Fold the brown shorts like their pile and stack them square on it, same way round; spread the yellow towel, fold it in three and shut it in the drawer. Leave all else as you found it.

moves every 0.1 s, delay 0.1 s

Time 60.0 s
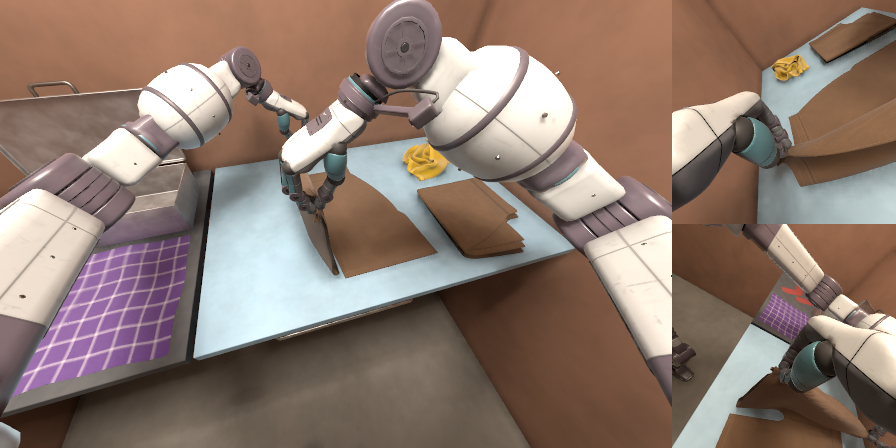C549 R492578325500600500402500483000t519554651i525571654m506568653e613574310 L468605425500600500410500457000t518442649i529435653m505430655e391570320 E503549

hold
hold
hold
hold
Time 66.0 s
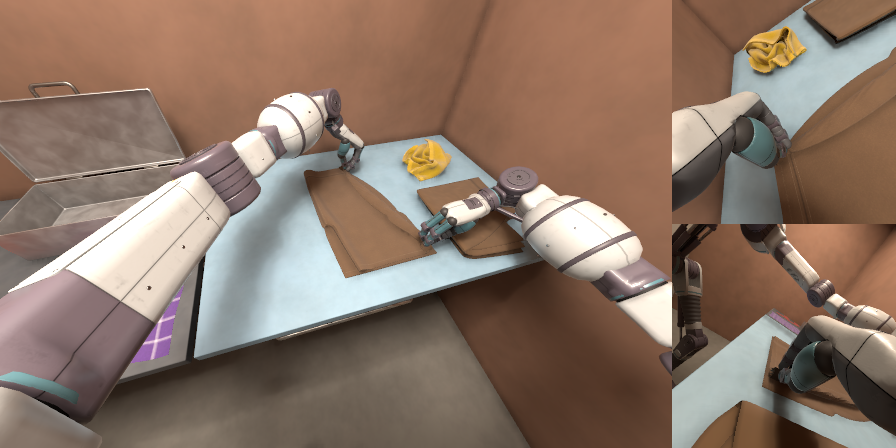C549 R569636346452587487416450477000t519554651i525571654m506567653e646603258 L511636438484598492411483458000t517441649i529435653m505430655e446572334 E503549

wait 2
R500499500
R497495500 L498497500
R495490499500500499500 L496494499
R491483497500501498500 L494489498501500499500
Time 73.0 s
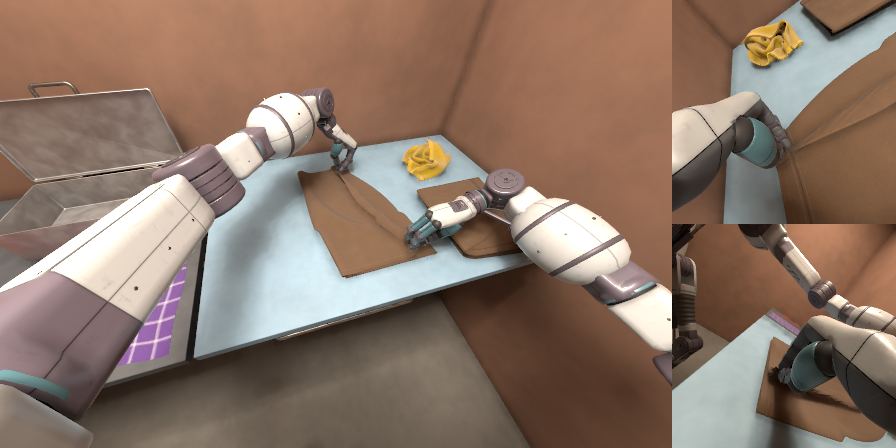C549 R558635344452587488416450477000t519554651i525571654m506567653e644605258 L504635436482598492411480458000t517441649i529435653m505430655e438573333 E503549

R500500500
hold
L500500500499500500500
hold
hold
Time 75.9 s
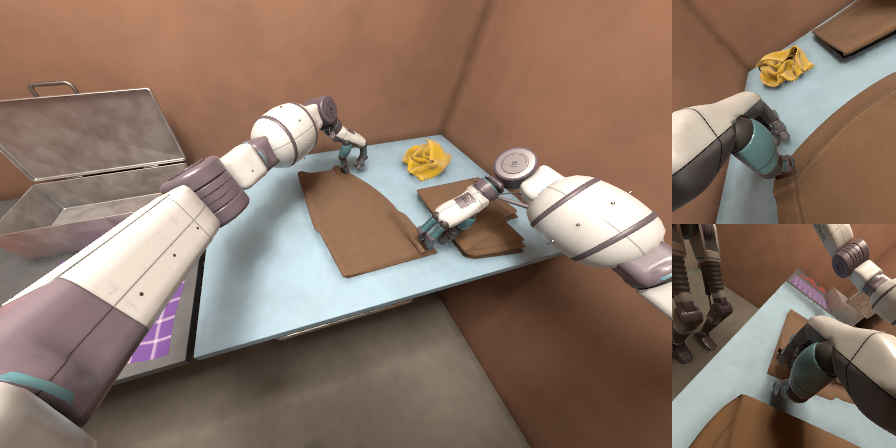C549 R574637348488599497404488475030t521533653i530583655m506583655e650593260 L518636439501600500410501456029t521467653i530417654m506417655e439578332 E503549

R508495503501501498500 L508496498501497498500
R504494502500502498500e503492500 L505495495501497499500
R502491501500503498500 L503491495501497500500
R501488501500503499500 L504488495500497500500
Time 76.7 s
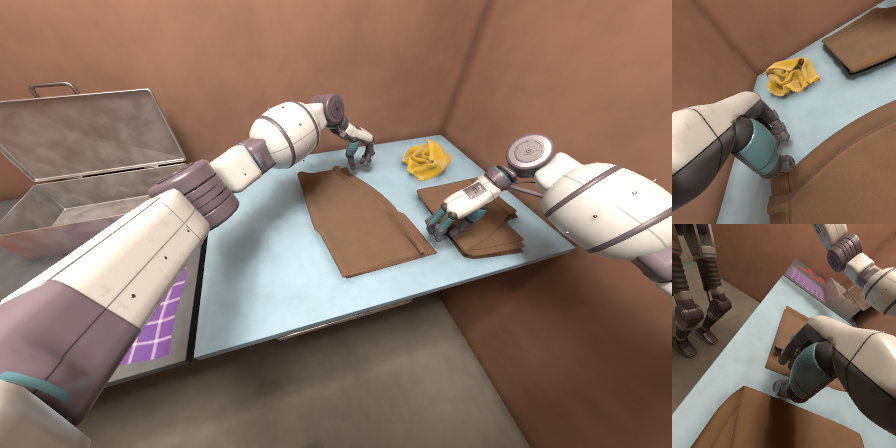C549 R579630350494600498402493480030t521533653i530583655m506583655e652588260 L523629435504600502414504448029t521467653i530417654m506417655e433579331 E503549

R500487501 L501488495e490494501
R499491501501501500500 L501491496e494496501
R499496501500501500500 Le498499500
hold
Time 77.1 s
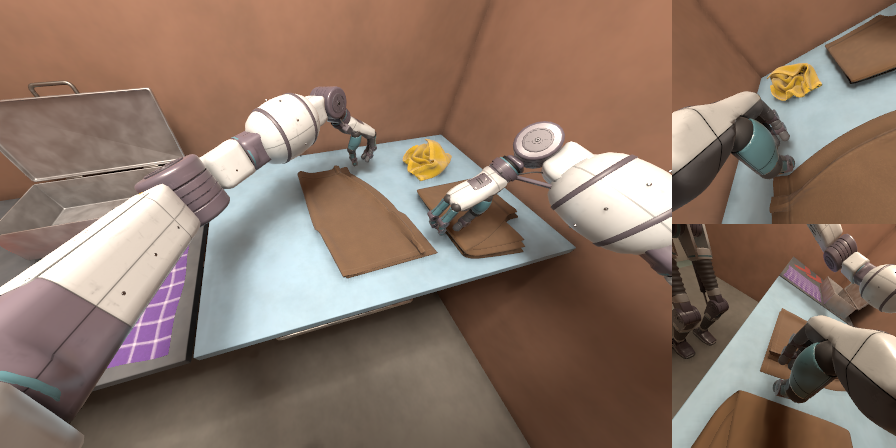C549 R579624350494600499402494482030t521533653i530583655m506583655e653586261 L524624433504600502416504446029t521467653i530417654m506417655e429577331 E503549

R501500500
L500500500500499500500
hold
hold
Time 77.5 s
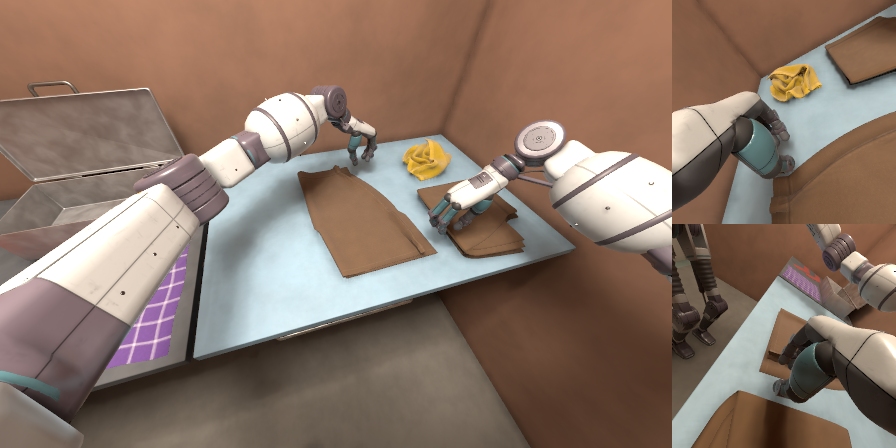C549 R579623350495600498402494483030t521533653i530583655m506583655e653586261 L524623432504600502416504446029t521467653i530417654m506417655e429576331 E503549

R499499501500502500500t500499500i500501500m500501500 L497499497500498500500t500501500i500499500m500499500
R498497503500505500500 L493498493499496500500
R496494505500508499500t500497500i500503500m500502500 L488496488499494500500t500503500i500497500m500497500
R494492507500511499500t500499500i500501500m500501500 L485494483499491500500t500501500i500499500m500499500
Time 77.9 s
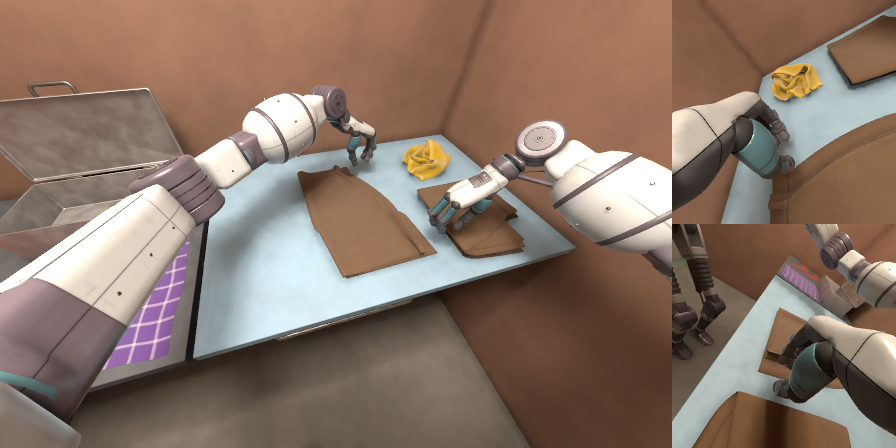C549 R579623351494600499401494486031t521532653i530584655m506584655e653586260 L523623431503600502418504443031t521467653i530416654m506416655e426577330 E503549

R493491509501513499500t500496500i500504500m500504500 L481494479500489500500t500504500i500496500m500496500
R492491510501515499500t500499500i500501500m500501500 L480494476499488500500t500501500i500499500m500499500
R491491510500515499500t500496500i500504500m500504500 L480495476499487501500t501505500i500496500m500496500
R490492511500515499500t500499500i500501500m500501500e501494501 L481495476499486501500t501501500i500499500m500499500e470497490
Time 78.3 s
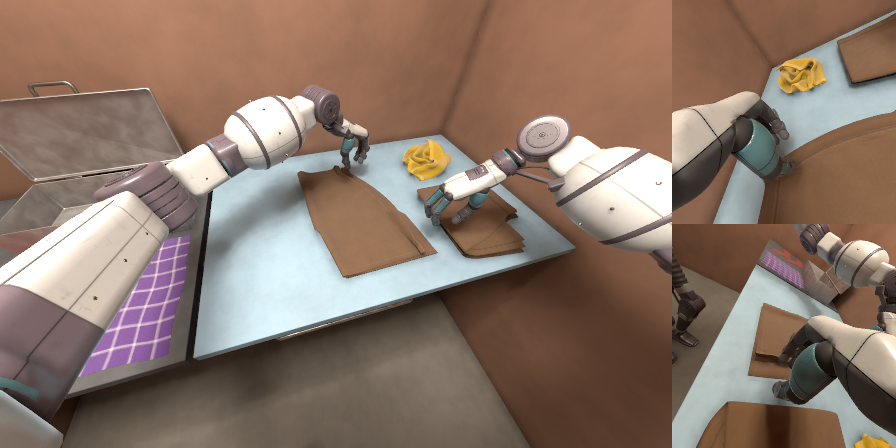C549 R576619354496600500400496504037t521529653i530587655m506587655e653585260 L516621423503600502427504431037t521470653i530413655m505413655e412578327 E503549

R489494511500516499500t500496500i500504500m500504500 L483496476499487501500t500504500i500496500m500496500
R489495512501516499500t500499500i500501500m500501500 L483497476498487501500t500501500i500499500m500499500
R488497511501515499500t500496500i500503500m500504500 L484499476498487500500t500504500i500496500m500496500
R488497512501515499500t500499500i500501500m500501500 L485498476499487500500t500501500i500499500m500499500
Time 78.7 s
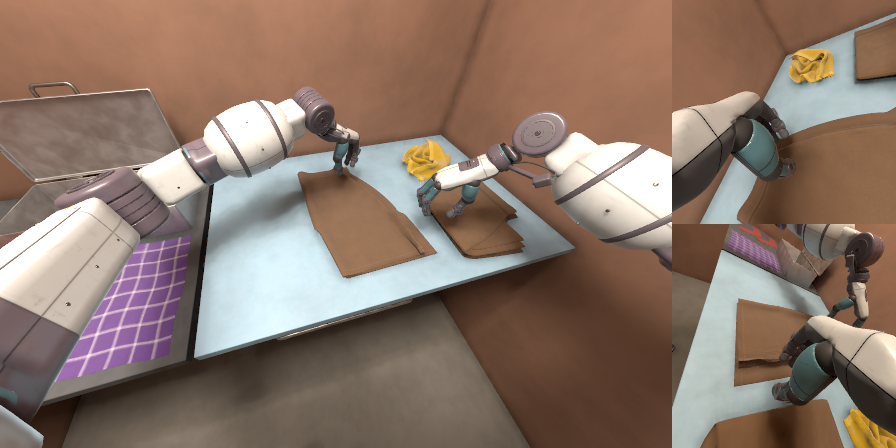C549 R572617359498600500404498527043t521527653i530590655m506590655e653584262 L508619413501600501442502418043t521473653i530410655m505410655e401578323 E503549

R488499512500516499500t500496500i500504500m500504500 L485498476499487501500t500505500i500496500m500496500
R487499513500516499500t501493500i500506500m500506500 L487499476499487501500t500507500i500494500m500494500
R485500514501515499500 L488501475499487501500e485500492
R483502514501515500500 L488502474499488501500
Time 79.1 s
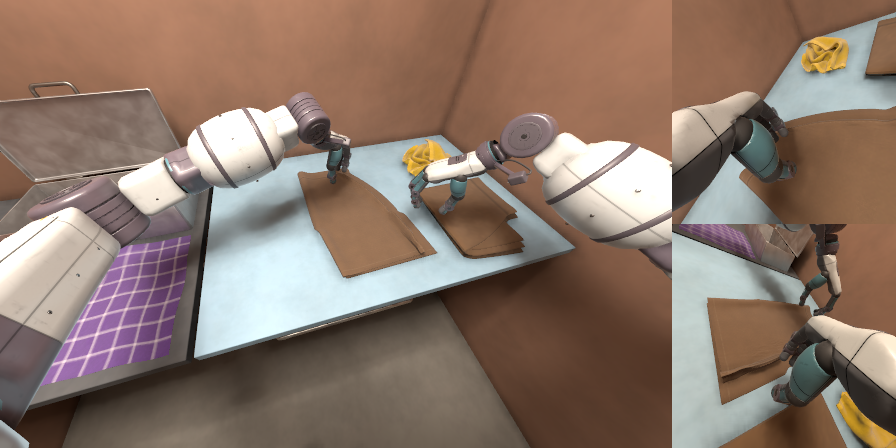C549 R567616364500600500412500548051t521523653i530594655m506594655e652585264 L502619403501600501459501409051t521477653i530406655m505406655e393580318 E503549

R481503514500515500500 L488502474499488500500
R479504515500515500500 L489503473499488500500
R478505516501515500500 L490503473499488500500
R478506516501516500500 L491504473499488501500
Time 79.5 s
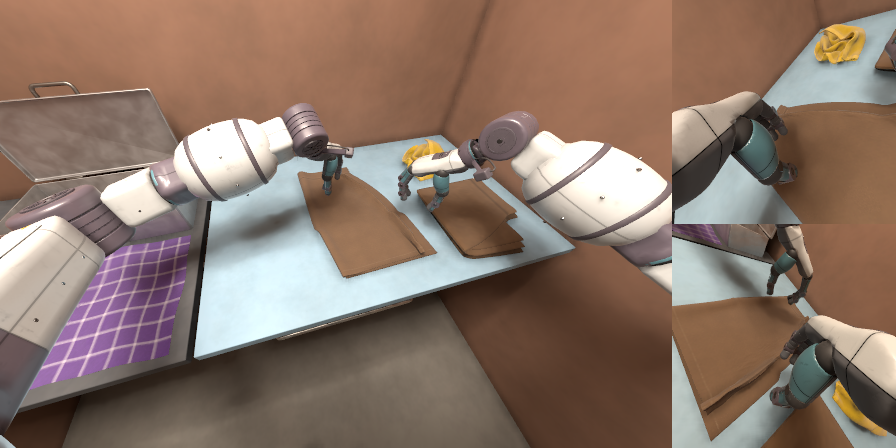C549 R559617371500600499425501566058t522519653i530597655m506597655e648587269 L497619392501600500476501403058t521481653i530403655m505403655e387581314 E503549

R479507515501516500500 L492506474499488501500e494504495
R479508515501515500500 L492506475500488501500e495503496
R480510514501515500500e485509515 L493507477499487500500
R482511513501515500500 L494508479499487500500
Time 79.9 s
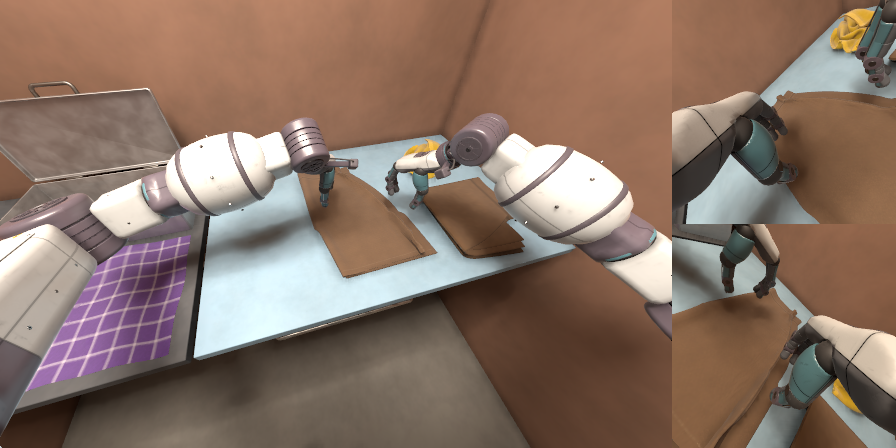C549 R549620378500600500444500583058t522519653i530597655m506597655e640592277 L492621379501600501496501400058t521481653i530403655m505402655e383584311 E503549

R486513512500515500500 L495511482499488501500
R489516510500513500500 L496514484499489501500
R492522508501510499500 L497521488500491501500
R494527506501507499500 L498527490500493501500
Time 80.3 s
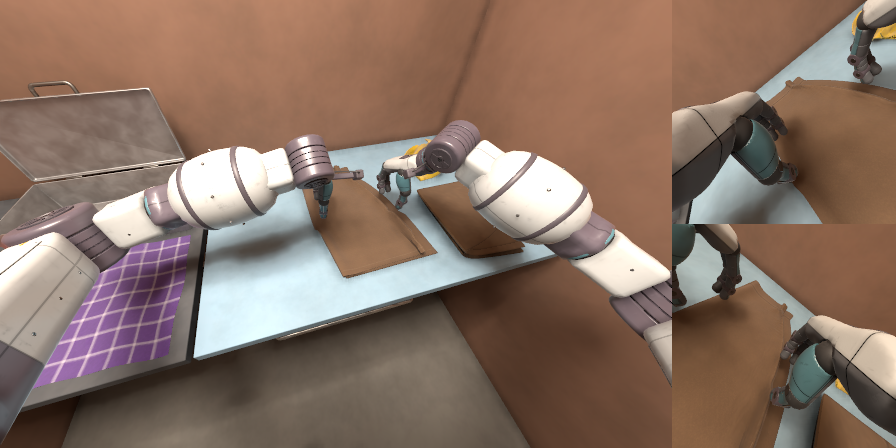C549 R543626383500600500462500592058t522519653i530597655m506597655e634597281 L490626372501600500514500401058t521481653i530403655m505402655e384589309 E503549

R497525504500504500500 L498525493500495500500e501510495
R498519502500503500500 L499519496500497500500
R499510501 L499510499
hold
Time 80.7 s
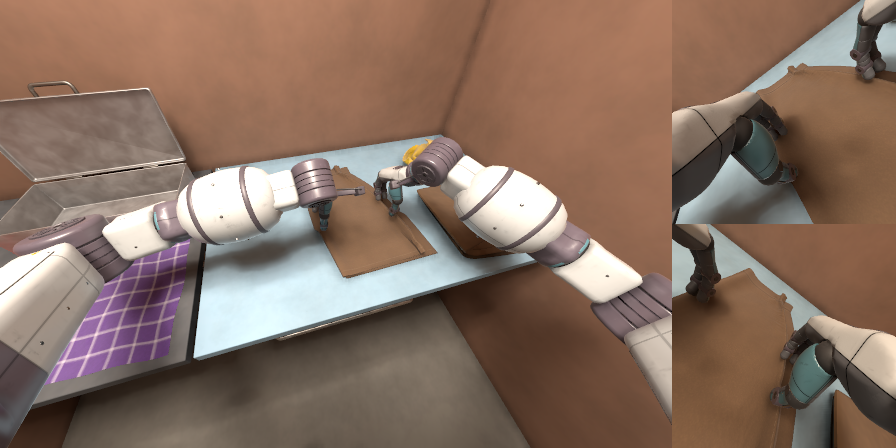C549 R542635384500600500467500595058t522519653i530597655m506597655e632601280 L489635369501600500520500402058t521481653i530403655m505402655e384592307 E503549

hold
hold
hold
R500502500 L500502500
R500504500 L500503500
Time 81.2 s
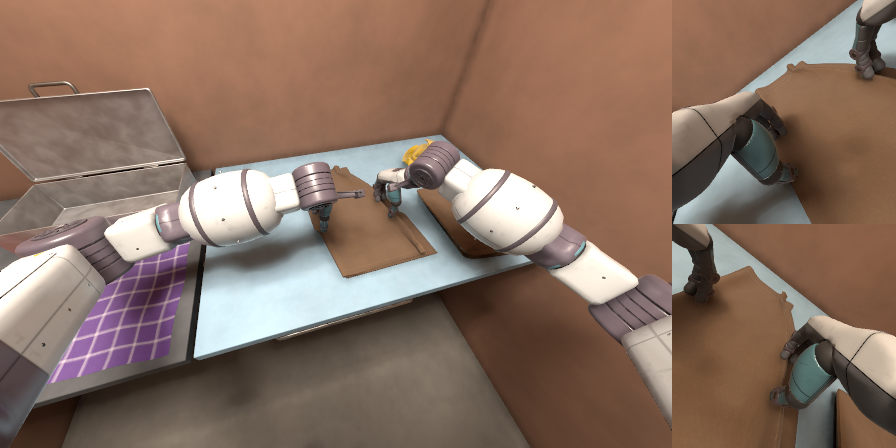C549 R542636384500600500468500595058t522519653i530597655m506597655e631602280 L489636369500600500520500402058t521481653i530403655m505403655e384593307 E503549

R500505500 L500505500
R500504500 L500504500
R500504500 L500505500
R500504500 L500504500
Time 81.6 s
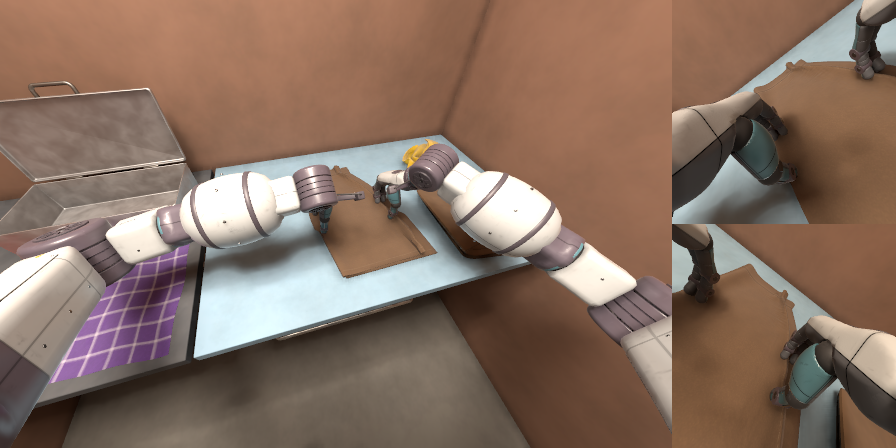C549 R542638384500600500468500595058t522519653i530597655m506597655e631602280 L489638369500600500520500402058t521481653i530403655m505403655e384594307 E503549

R500505500 L500504500m501500500
R500505500 L500503500
R500505500 L500504500
R500505500 L500504500
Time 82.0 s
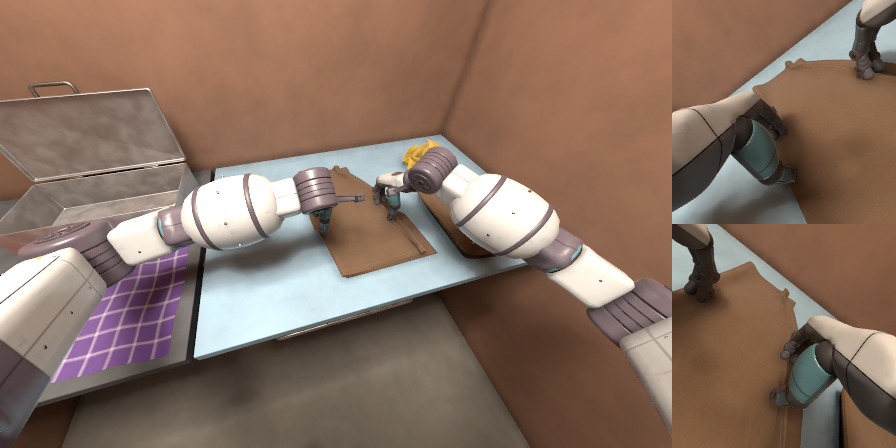C549 R542639384500600500468500595058t522519653i530597655m506597655e631603280 L489639369500600500520500402059t521481653i530403655m506403655e384594307 E503549

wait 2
Ri500501500 L500504500
Rt500502500i500498500m500498500 L500505500t501498500i500502500m500502500
Rt500506500 Lt501496500i500503500
Rt500511499i500495499m500497499 L500504501t501487498i500508499m500504499
Rt501516498i500492499m500496499 Lt502479496i500513498m500507498
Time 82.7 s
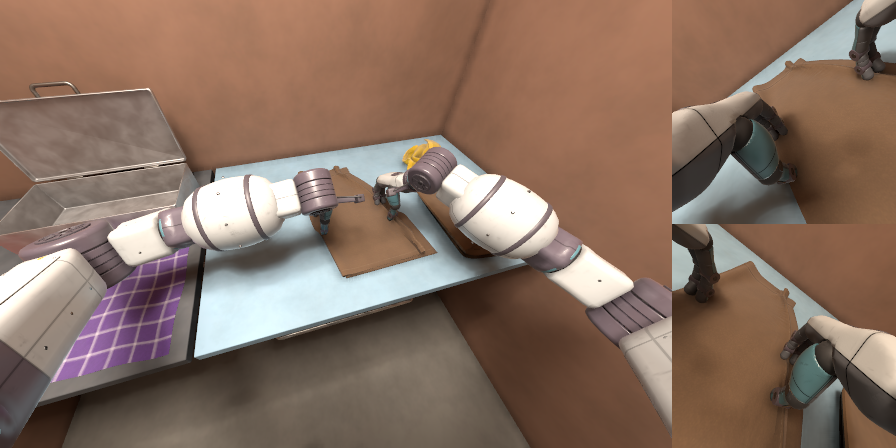C549 R542640385500600500468500595056t521520653i530596655m506596655e631603280 L490639370501600501520501402056t521480653i530404655m506403654e385595307 E503549

Rt501518497i500489499m500495499 Lt502476495i499516497m500509498
Rt502519497i500487499m500493499 L500504500t501481496i499514498m500508499
Rt501510498i500492499 Lt500493499i500507499
R501504500t500503500m500496500 L500503500t499503502i500502501m500503501
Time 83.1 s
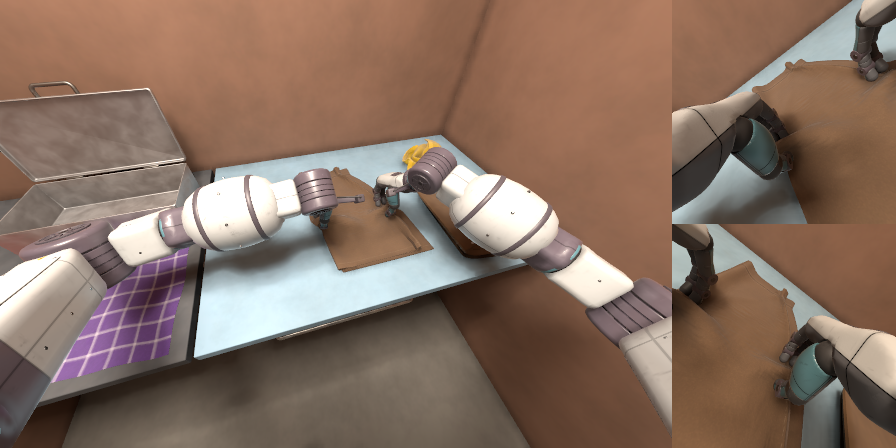C549 R542640384500600500468500595032t522537651i530587654m506591654e631603280 L490640370500600501520501402022t523457649i529417652m506412652e385595306 E503549

Rt499497501i500499500m500497500 L500504500t499506503i500499501
R501504500t499495502i500500501m500499501 Lt499507502
R500505500t499495502 Lt499505502i500499501m500501501
Rm500499501 L500505500t500505501i500498501
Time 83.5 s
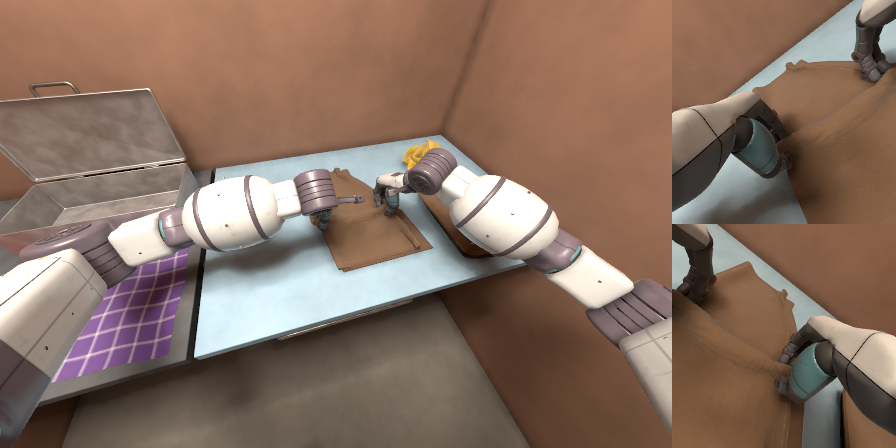C549 R542640385500600501468499595025t522539651i530584653m506586653e631603280 L490640370501600501520501402022t522460651i529419653m506415653e385595307 E503549

Rt500496501i500501500 Lt500504501
Rt500495501i500502500m500501500 Lt500506501i500496501m500499501
Rt500491501i500505501m500503500 Lt500509502i500493502m500496501
Rt500489501i500507501m500505500 Lt500511502i501491502m500494501
Rt500489501 L500505500t500511501i501491501
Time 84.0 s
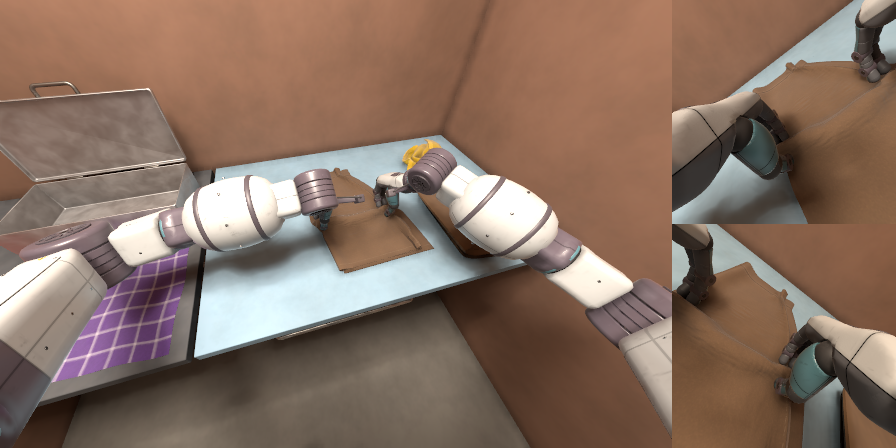C549 R542640385500600501468499595029t522536652i530584654m506587654e631603280 L490640370501600501520501402028t522465652i529418654m506415654e385595307 E503549

Rt500490501i500506501 Lt500510501i501491501m499495501
R501505501t500491501i500505501 Lt499508500i500492500
Ri500505501 L499505501t500506500m499497500
Rt500499501i500501500m500498500 Lt500501500i500499500m500501500
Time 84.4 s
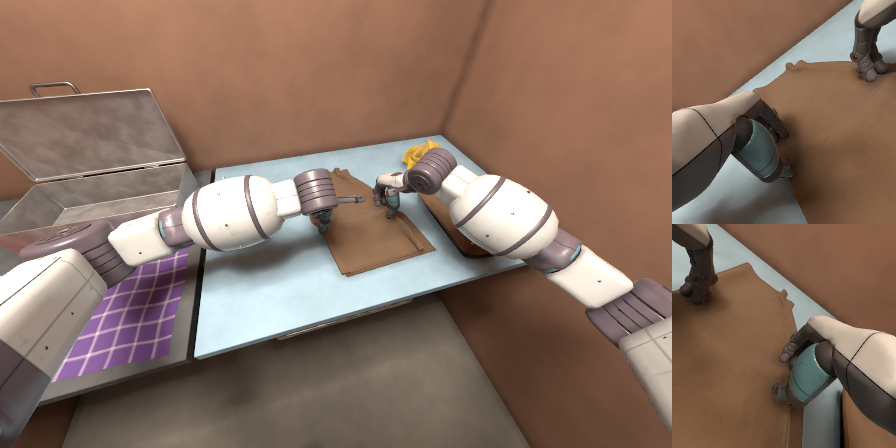C549 R542640385500600501468499595043t521526653i530589654m506591654e631603280 L490639370501600501520501402044t521474653i530411654m506410654e385595307 E503549

Rt500504500i500498500m500499500 Lt500492500i500504500
Rt501512498i500493499m500497499 L499504501499499500500t501482497i500511498m500506499
Rt501520496i500488497m500495498 Lt502471493i500517496m500509497
Rt502524494i500485496m500493498 L500505501t503470491i500519495m500510497
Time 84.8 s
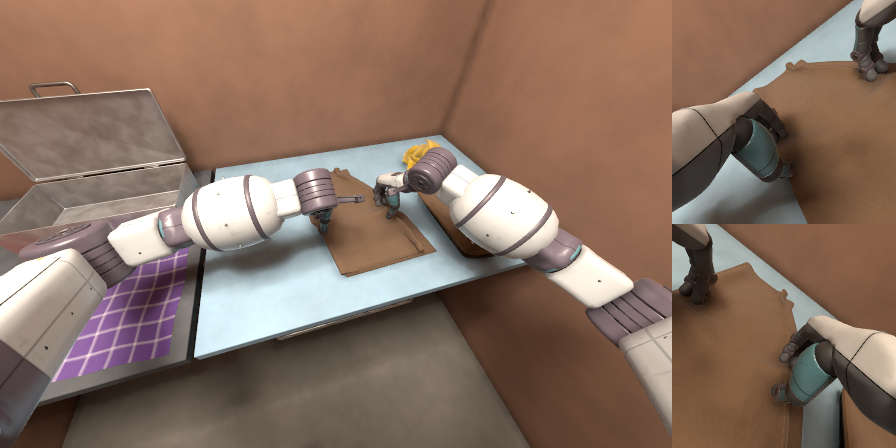C549 R542640385500600500468500595041t521528653i530588654m506589654e631603280 L490639370501600501520500402037t521470653i530413654m506411654e385595307 E503549

Rt502522494i500485496m500492498 Lt502482495m500507499
Rt501512497i500491498m500494499 L500503500t500496500i500505500
Rt500502500i500496500m500497500 L500504500t499503502i500501501m500501501
R500504500t499497502i500499501m500500501 Lt499505502i500500501m500500501
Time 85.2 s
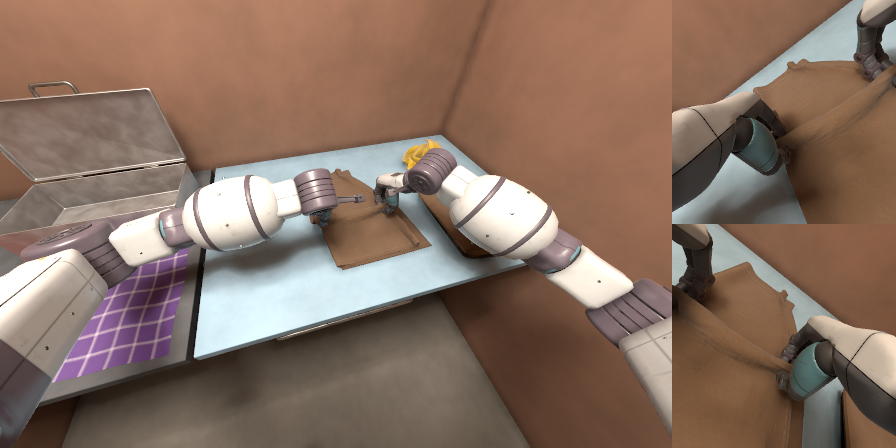C549 R542640385500600501468499595010t523548649i530576651m506581652e631603280 L490640369501600500521500402007t523449648i530425651m506421652e385595306 E503549

R500505500t499495502i500500501 Lt499506502i500499501m500500501
Rt499494502i500501501m500500501 Lt499506503i500498502m500500502
Rt499494502m500500501 L500505500t500506503i500497502m500499502
R501506500i500502501
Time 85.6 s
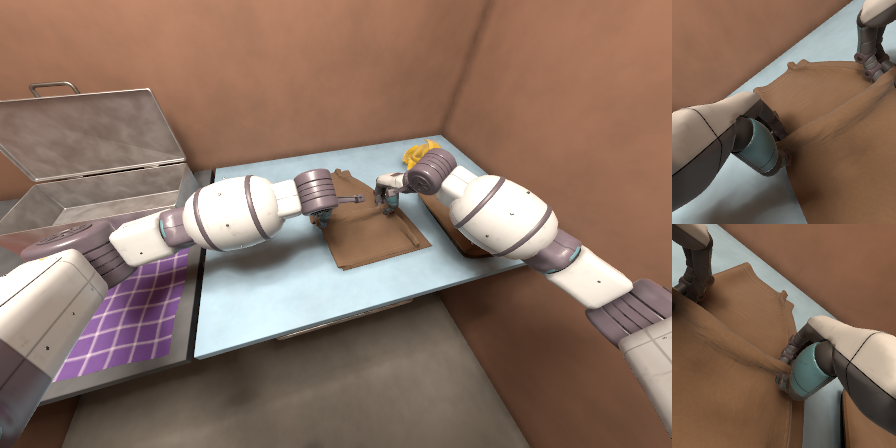C549 R542640385500600501468499595014t522544650i530576652m506581653e631604280 L490640370501600501521500402012t522455651i530425653m506421653e385595307 E503549

Rt500494502i500503502m500501501 Lt500506501i500495501m500498501
Rt499492502i500506502m500502501 Lt500508501i500494501m500497501
R500506500t499490502i500507502m500503501 Lt499510501i500492501m500496501
R500506500i500507501 L499505501t500509501m500496501
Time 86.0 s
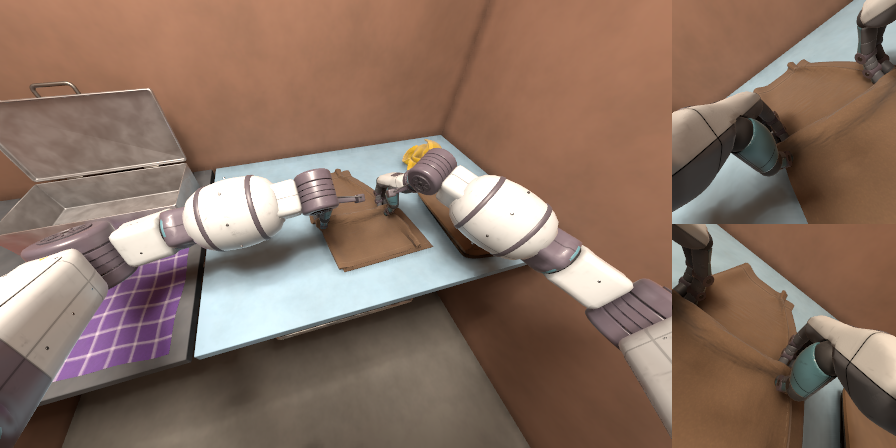C549 R542640385500600501468499595018t522541652i530577654m506581654e631604280 L490640370501600501521500402018t522459652i530423653m506420654e385595307 E503549

Rt500491501i500507501 Lt500508501i500493501m500496501
R501506501t500492501i500507501 Lt500507501i500494501m500496501
Rt500492501 Lt500506501
R501505500t500498501i500502501m500498500 Lt500501501i500498501m500500501
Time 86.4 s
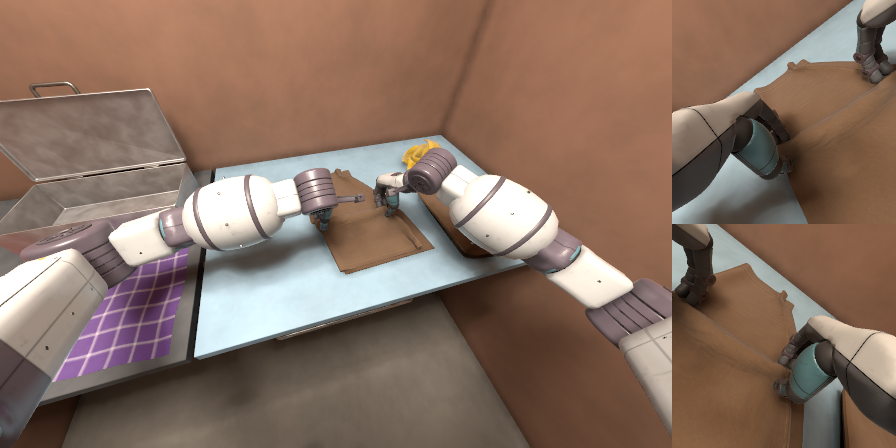C549 R542640385500600501468499595029t521534653i530582654m506584655e631603280 L490639370501600500521500402029t521467653i530417654m506417654e385595307 E503549

Rt500503500i500499500 L500505500t500496500i500501500m500501500
Rt501513498i500493499m500496499 Lt501487497i500507498m500504499
Rt502521495i500487497m500494498 Lt502478494i500513497m500507498
Rt502523493i500485496m500492497 Lt502475492i500515496m500508497
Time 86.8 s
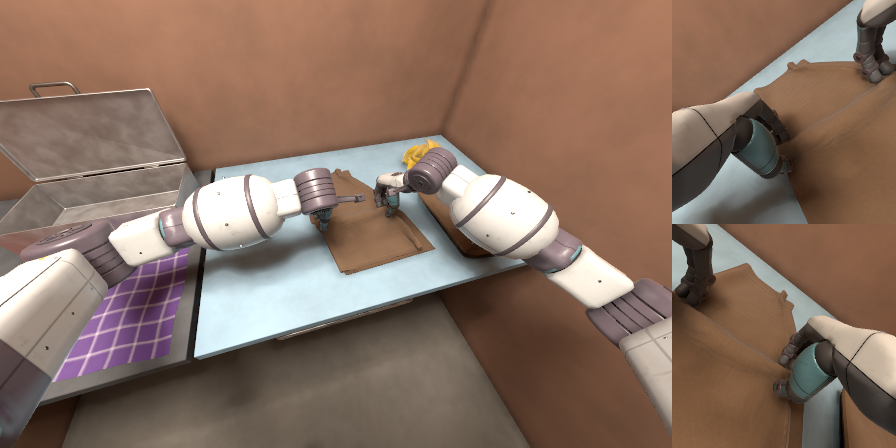C549 R542640385500600501468499595026t521535653i530582654m506582654e631603280 L490639369501600500521500402026t521464653i530418654m506417654e385595307 E503549

Rt502519494i500487496m501492498 Lt503476491i500515495m500508497
R500505500t501511496i500491497m500495499 Lt502484494i500511496
Rt501507498i499493498m500498500 L499504500t501489497i500509498m500504500
Rt500503499i499495499m500499500 Lt500493498i499507499m500502501
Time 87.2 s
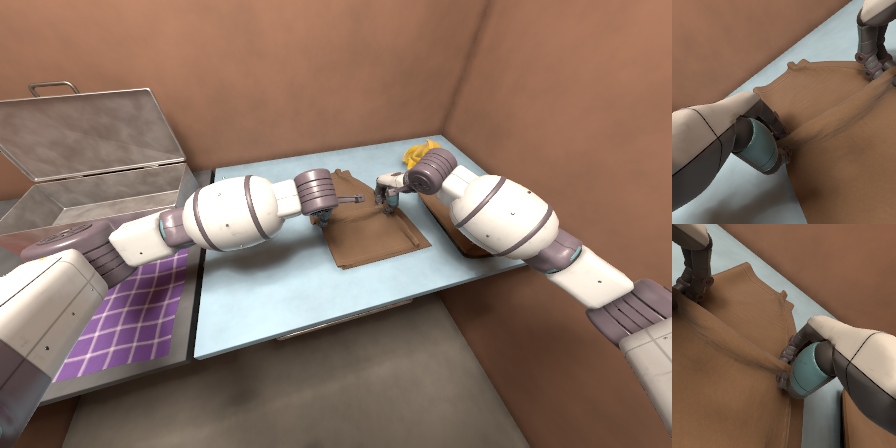C549 R542640385500600501468499595007t523548650i530575653m506575653e631603280 L490640369501600500521500402004t523450649i530426652m506425651e385595307 E503549

Rt500500501i500498500m500500501 L500505500t500497500i499505500m500501501
Ri500497500 Lt500498500i500504499
Rt500503500i500496500m500499500 Lt500500501i500502500m500501501
R501506500t500507498i500494499m500497499 Lt500498500i500503500
Rt501513496i500489497m500494498 Lt500492498i500506499m500503500
Rt502517494i500487496m500493498 Lt501486496i500510497m500505499
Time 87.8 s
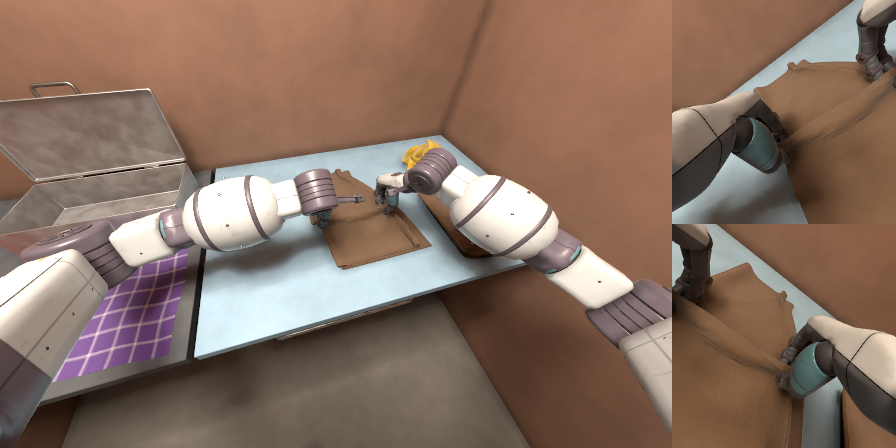C549 R542640385500600501468499595008t522546651i530575654m506575653e631603280 L490640370501600501521501402006t522452651i530427654m506426653e385595307 E503549

R500506500t503527488i499480492m501490496 L499505500t502480492i500515494m501508497
Rt503529487i499479491m501490496 Lt502476489i499518493m501509496
Rt504530486i499478491m501490496 Lt503471486i499522491m501511495
R501505500t504530486i500478491 Lt503470486
Rt504531486
Ri500477491m500490496 Lt503470486i499523491
Lm500511496
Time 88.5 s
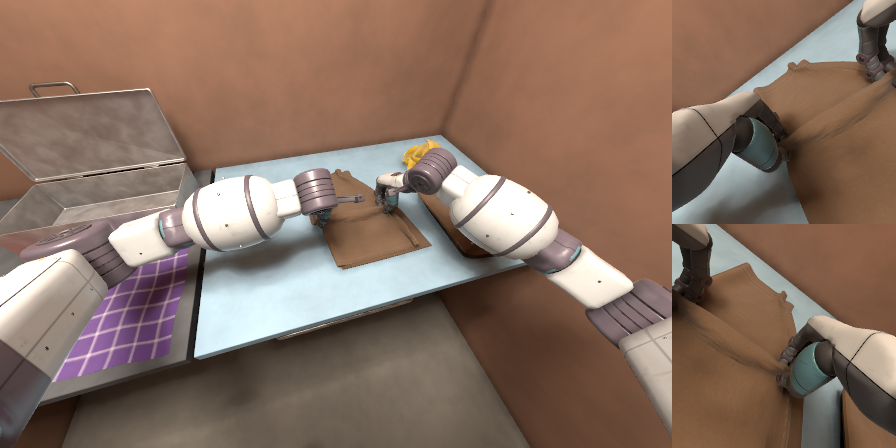C549 R542640385500600501468499595003t522549651i531573653m506572653e631603280 L490640370501600501521500402002t523450651i529427654m506428653e385595307 E503549

Rt504531486 Lt503469485
Rt504532485i498477490m501489495 Li501524490
L499506500m501511495
hold
Lt502468485
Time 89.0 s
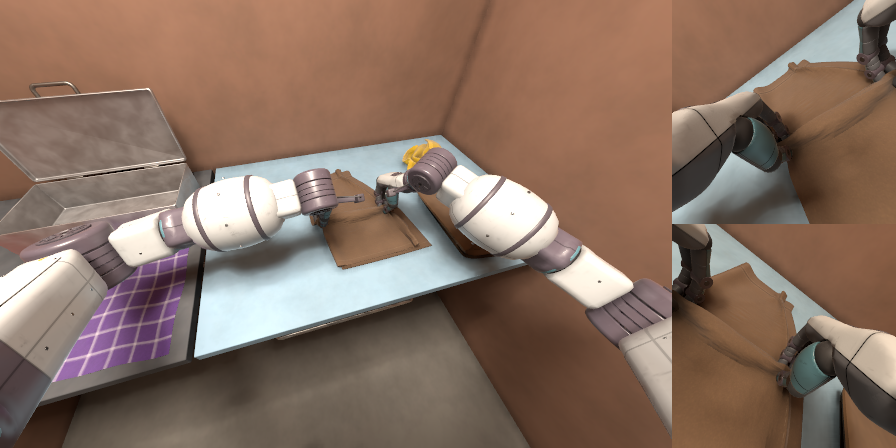C549 R542640385500600501468499595003t522548651i530573654m506571653e631603280 L490640370501600501521500402002t524450651i533428654m506429653e385595307 E503549

Ri499476490
hold
Lm500511495
R500503500 L501503501
R500500500 L501500501
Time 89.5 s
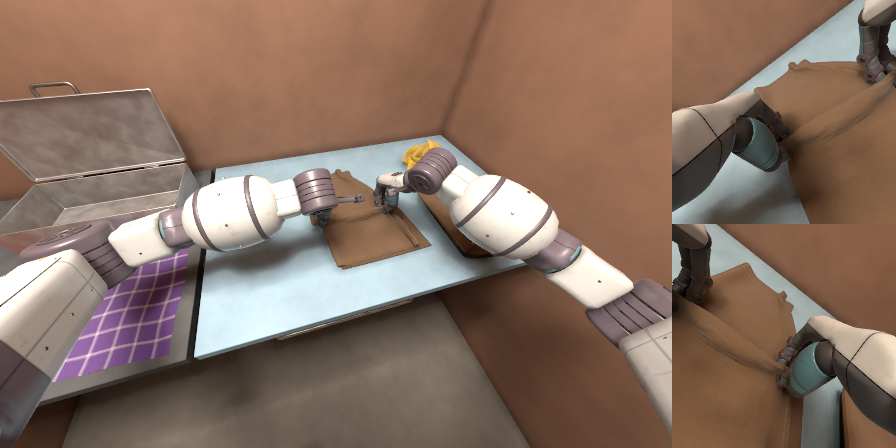C549 R542640385500600501468499595003t523548651i533571654m506571653e631603280 L489640370501600501521500402002t525450651i534428654m506429653e385595307 E503549

R500496500 L501496501
R500490500 L500490500i495524490
R501485500m500489495 L500485500
R500482500 L500482500t502467484
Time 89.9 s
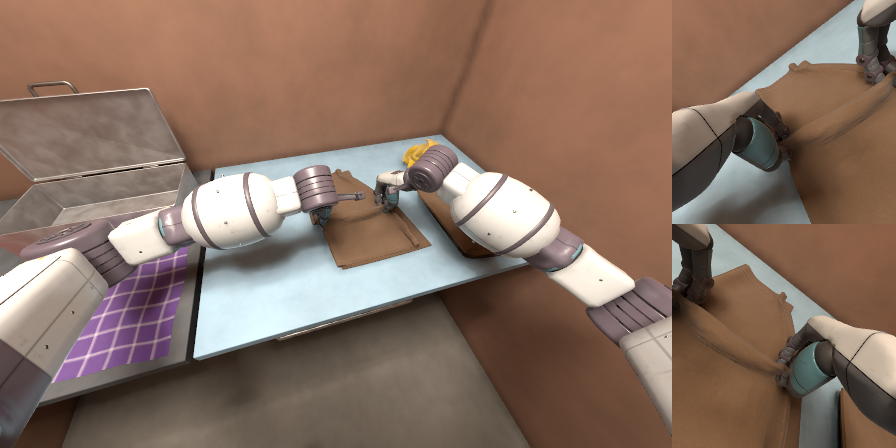C549 R542638384500600500468500595003t523548651i534571654m506571653e631603280 L490637369501600500521500402001t525450651i533427654m506430653e385594307 E503549

R500482500 L500482500499501501500i497525489m501511495
R500482500499499500500t504533485m501489495 L500482500e501489506
R500482500 L500483500e500489506
R501482500 L500482500
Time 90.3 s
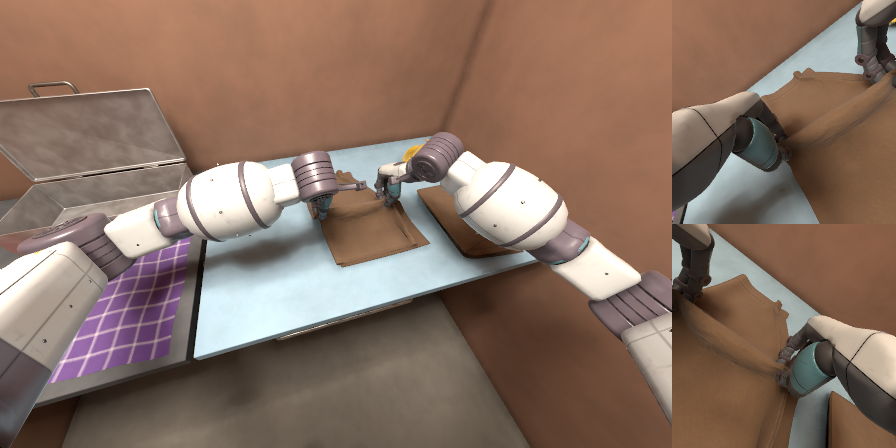C549 R542630384500600500467500595003t523548651i534571654m505571653e631600282 L490630369500600499520499402001t522450651i525427654m506431653e385591309 E503549

R500484499m501488495 L500484500
R500485500 L500486500
R500490500t503533484 L499490500
R500494500 L500493500t504467484
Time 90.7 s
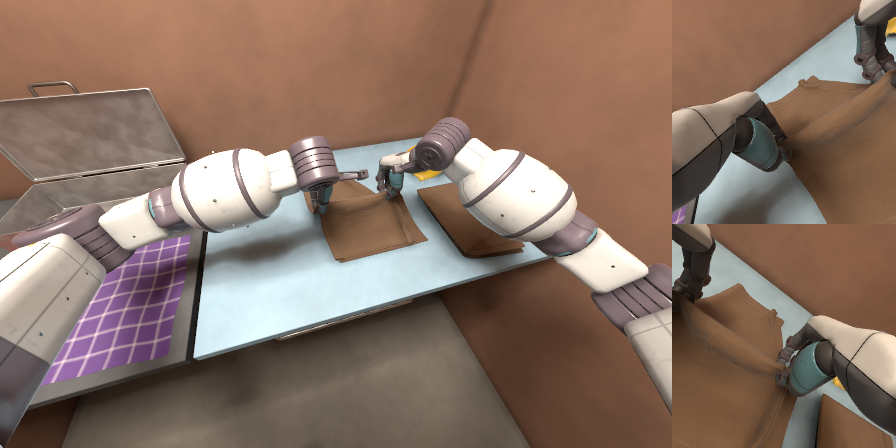C549 R542623384500600500467500594002t523548652i534572654m506571654e632597284 L490623369500600499520499402001t523450651i524427654m506432653e385588310 E503549

R500497500 L500496500
hold
hold
R500500500
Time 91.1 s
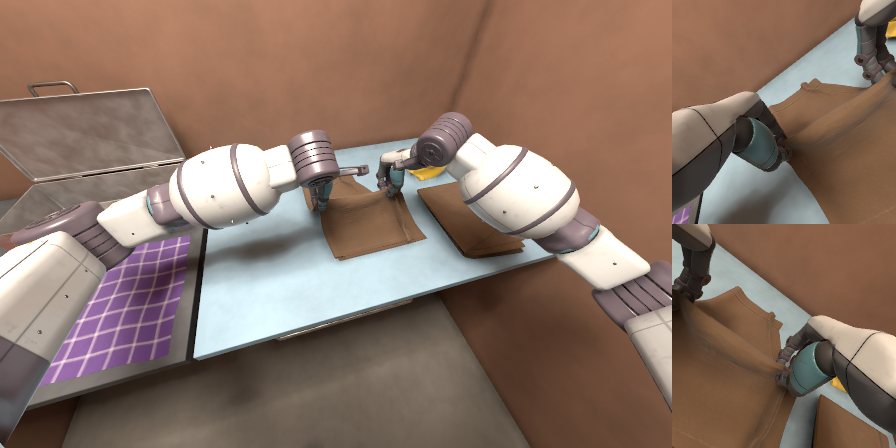C549 R542621384500600500467500594002t523548652i534572654m506571654e631597284 L490621369500600499520499402001t523450651i524427654m506432653e386587311 E503549

hold
R500499500 L500500500
R500496500 L500496500
R500491500 L500491500
R501485500 L500485500
R501480500e502489505 L500480500e501489505
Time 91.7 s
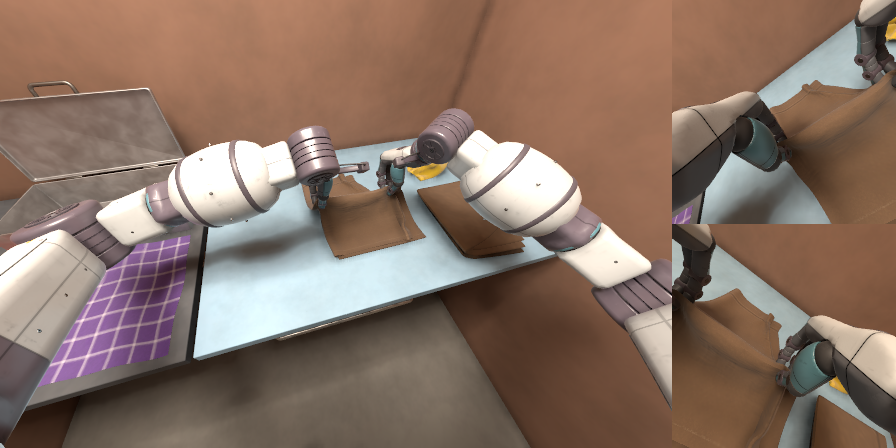C549 R542619384500600500467500594002t523548652i534572654m506571654e631596285 L490618369500600499520499402001t523450651i525427654m506432653e386587311 E503549

R501474500500501500500 L499475500e501486506
R501471500 L499471500e502486507
R500471500 L500471500e503487507
R501471500 L500471501e503486507
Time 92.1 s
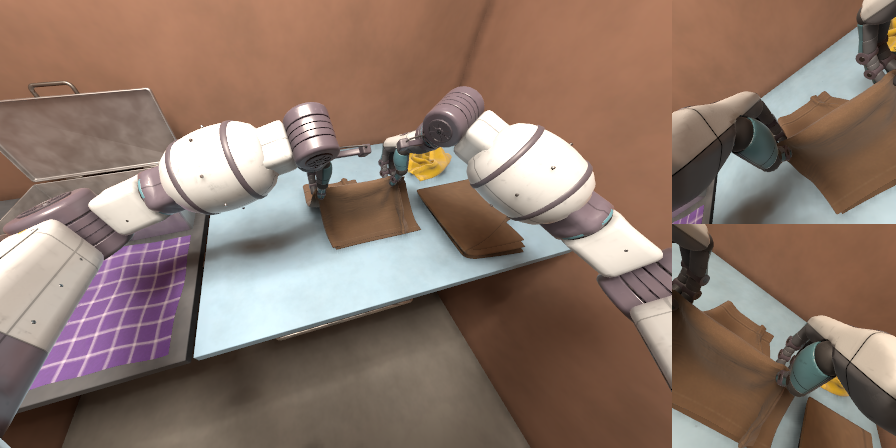C549 R542608384500600500468500595002t523548652i534572654m506571654e632591287 L489608370500600499520499402001t523450651i525427654m506432653e386582313 E503549

R501470500 L500471501e503485507
R501471499500501500500 L500471500e500477508
R502469499501502501500 L500469500502501500500e497468508
R503467498502502501500 L501467501503502501500e497469507
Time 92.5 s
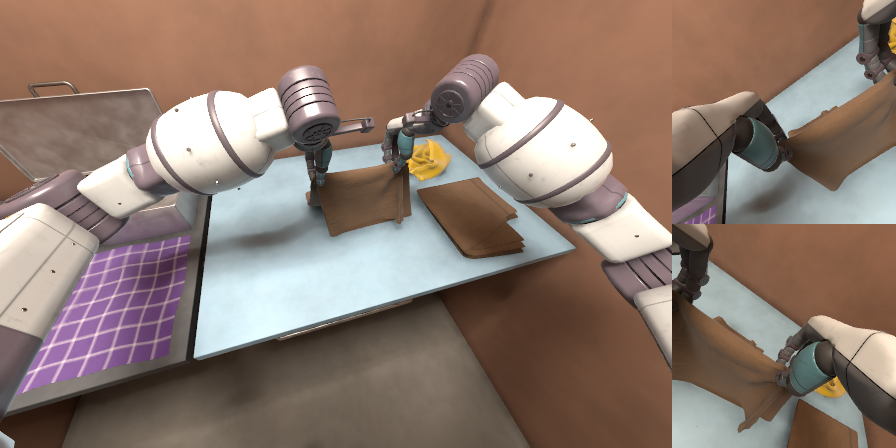C549 R542596384500600500469500595002t523548652i534572654m506571654e631586291 L490596370500600500520500402001t523450651i525427654m506432653e387575316 E503549

R504466497503502501500 L502466501503503501500e497465506
R505466497503503501500 L503465502502503500500e498465505
R506468497502503500500 L503467502502502500500e500473505
R506469496503503500500 L504470502503502501500e503482505
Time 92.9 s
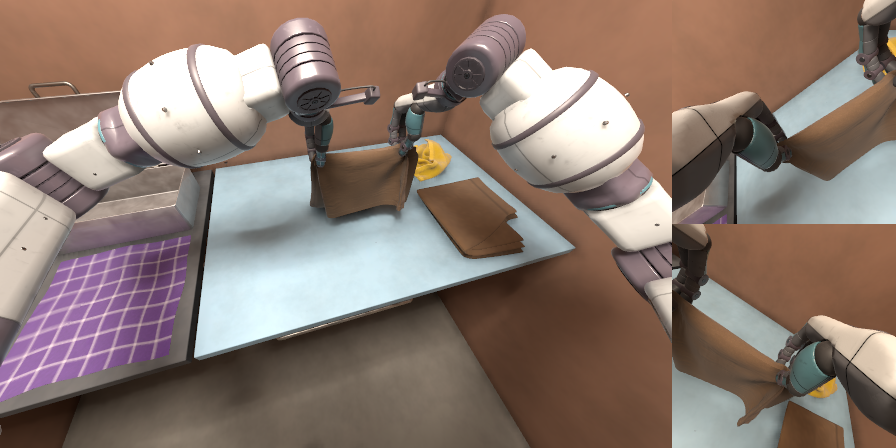C549 R544582384498600504473496596002t523548651i534572654m506571654e632581292 L491582371499600504516504401001t523450651i525427654m506432653e386561319 E503549

R507474496503503501500 L505474502503503501500e505486505
R508478495503503501500i495476490 L506477503503503500500
R510484494503505501500 L508484503503505500500
R511486493503508500500 L509486504504508500500
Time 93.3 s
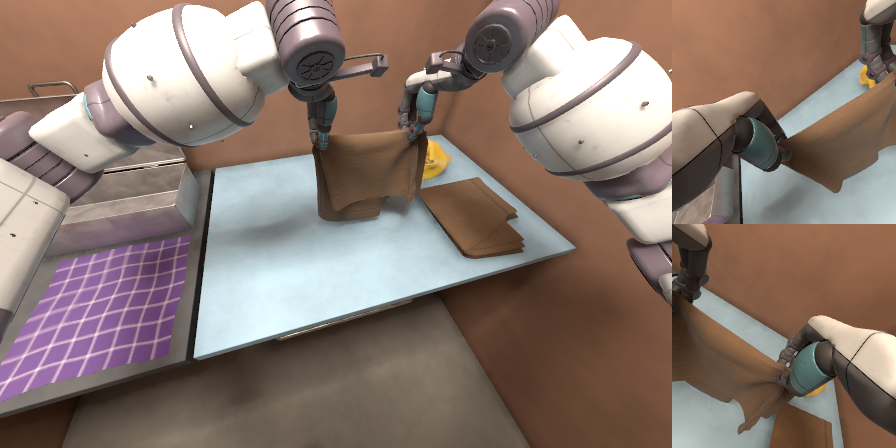C549 R547572382497600508477491597003t521549651i528572654m506571654e634577293 L493572372499600508512508401000t523450651i525427654m506432653e388554321 E503549

R515489491503509500500t506534484 L512489505504509500500i504526489
R517491490504509500500 L514490507504509500500
R520492489504510500500 L518492508504510500500
R522493487504510500500i504474489 L519493509504510500500
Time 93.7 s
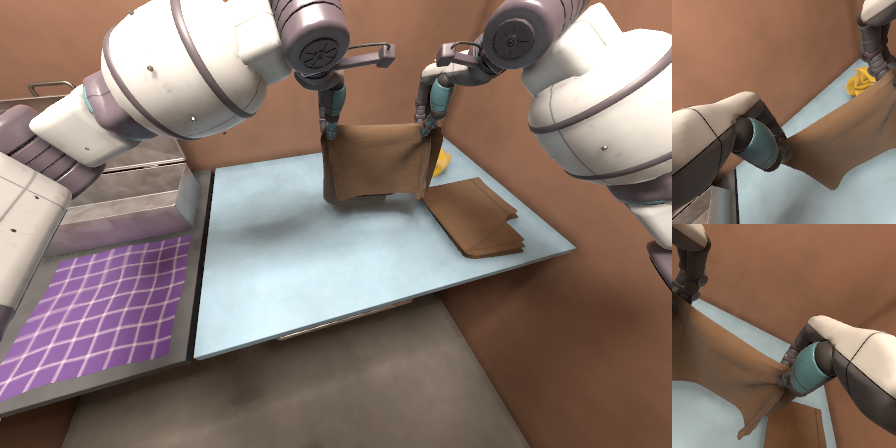C549 R553567378498599514490486598003t520548651i525572654m506570654e638575289 L499567375500599514498514401000t523450651i524427654m506432653e389553322 E503549

R522494487504510500500 L520495509504510500500e506498503
R521497487504510500500m501488494 L520496509505510499500e506499503
R519498488503510500500 L520497508505510499500e506503503
R518500489503510499500 L520500508504510499500e508513503
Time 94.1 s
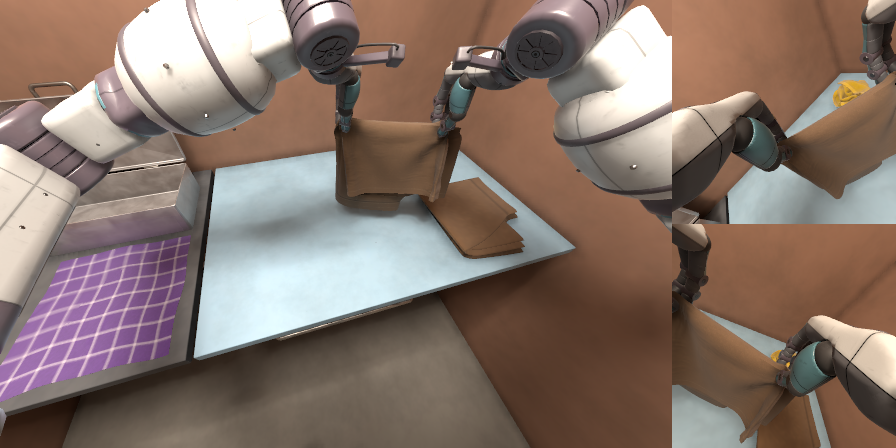C549 R562565373500598520504480598002t523548652i533571654m506570654e643574283 L507565379503598519484519403000t523450651i524426654m506432653e392552324 E503549

R518499490503510499500 L521500509503510498500
R518500490502510499500 L521501508503510498500
R518500490502510499500 L522501508503510499500
R517499489503510498500 L522500508503510499500
